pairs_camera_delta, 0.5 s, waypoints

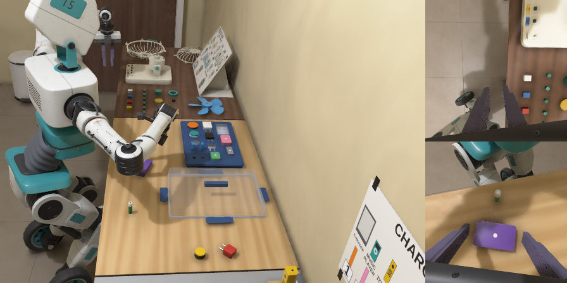R -286 73 1745, -46 69 56, 25 -51 83, 110. L -539 -404 2224, -10 83 55, 95 -8 29, 26. Base. Camera 1091, 10 -83 -55

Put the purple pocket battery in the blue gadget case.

R: position x=-2 y=+15 z=+10 | base forward=+0 left=+0 turn_left=+0.0
